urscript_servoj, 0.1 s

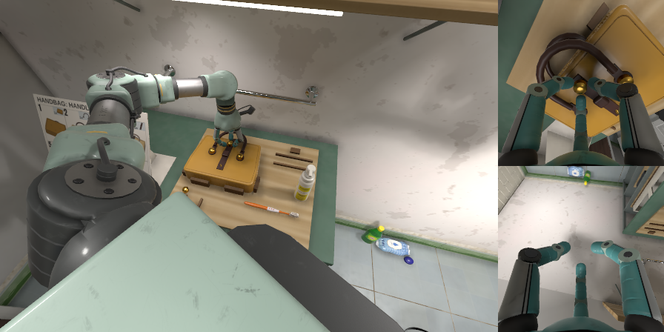R joints 75 65 -43 130 116 -115 6, 478 -299 425, 60 13 -79, -4 99 13, 38, tips 0 -27 147, 23 13 146, -23 13 146. L joints 55 67 -70 87 105 -91 143, 450 484 96, 0 0 -100, 13 -99 0, 27, tips 0 21 146, 19 -11 147, -19 -11 146. Torso joints 418. Base. Head 42 53. Camera 80 50 695, 44 40 -80, 67 -74 0
servoj([1.3103, 1.1337, -0.7544, 2.2708, 2.0194, -2.0139, 0.1122]) # right
rq_move(188) # right
set_thumb([0.000, -0.027, 0.147]) # right
set_index([0.023, 0.013, 0.146]) # right
set_middle([-0.023, 0.013, 0.146]) # right
servoj([0.9628, 1.1747, -1.2299, 1.5153, 1.8268, -1.5872, 2.5005]) # left
rq_move(207) # left
set_thumb([0.000, 0.021, 0.146]) # left
set_index([0.019, -0.011, 0.147]) # left
set_middle([-0.019, -0.011, 0.146]) # left
set_torso([0.418])
set_base([0.000, 0.000, 0.0000])
set_head([0.7358, 0.9242])

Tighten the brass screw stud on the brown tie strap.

rq_move(187) # right
set_thumb([0.000, -0.028, 0.147]) # right
set_index([0.023, 0.013, 0.147]) # right
set_middle([-0.023, 0.014, 0.147]) # right
servoj([0.9631, 1.1703, -1.2363, 1.5073, 1.8240, -1.5795, 2.5982]) # left
rq_move(205) # left
set_thumb([0.000, 0.021, 0.147]) # left
set_index([0.018, -0.011, 0.147]) # left
set_middle([-0.018, -0.010, 0.147]) # left
set_base([0.000, 0.000, 0.0003])
set_head([0.7337, 0.9243])
